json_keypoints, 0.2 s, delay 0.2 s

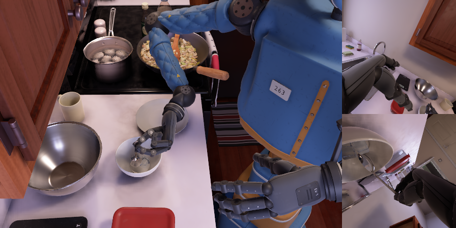R 495 -260 170, 95 -31 10, 32 86 -40, 0, tips 17 40 123, 24 53 124, 6 53 124, -14 43 56. L 529 75 406, 2 -87 -49, -100 2 -9, 96, tips 17 13 122, 29 -106 124, 6 -107 125, -18 -107 121. Camera 864 223 909, -51 -49 -71, -70 72 0
{"right": {"points": [381.7, -223.6, 158.5, 492.1, -268.9, 174.1, 498.5, -251.7, 166.1], "thumb": [16.8, 40.0, 123.3], "index": [24.1, 53.4, 123.7], "middle": [5.6, 52.7, 124.1], "ring": [-13.5, 42.5, 56.1]}, "left": {"points": [526.0, 180.1, 464.6, 471.1, 76.6, 400.9, 586.6, 74.0, 411.2], "thumb": [16.8, 12.6, 122.0], "index": [29.1, -105.9, 123.5], "middle": [5.6, -106.9, 124.6], "ring": [-18.0, -107.0, 121.0]}}

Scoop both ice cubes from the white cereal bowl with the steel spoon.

{"right": {"points": [376.6, -229.7, 157.9, 484.9, -279.8, 174.1, 492.1, -262.6, 166.8], "thumb": [20.2, 62.4, 114.1], "index": [23.2, 37.0, 116.1], "middle": [5.6, 44.7, 120.1], "ring": [-13.4, 42.2, 56.4]}, "left": {"points": [526.1, 180.4, 464.4, 471.2, 76.9, 400.8, 586.7, 74.3, 411.1]}}
